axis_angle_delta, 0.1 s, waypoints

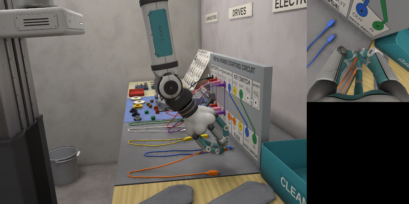R 609 -203 70, 62 1 -79, -23 -95 -19, 6, tips 0 -10 142, 8 -3 141, 5 8 141, -4 13 144, -11 -8 144. Base. Camera 375 -941 416, 5 97 -25, 100 -6 -6

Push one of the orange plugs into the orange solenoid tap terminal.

position: -3.7 4.2 4.8; gripper: 0.0; thumb: 0.0 0.8 -0.5; index: -1.2 0.4 -0.9; middle: -0.8 -1.1 -0.9; ring: 0.6 -1.7 -1.1; little: 1.6 1.1 -1.2
base: 0.0 0.0 0.0
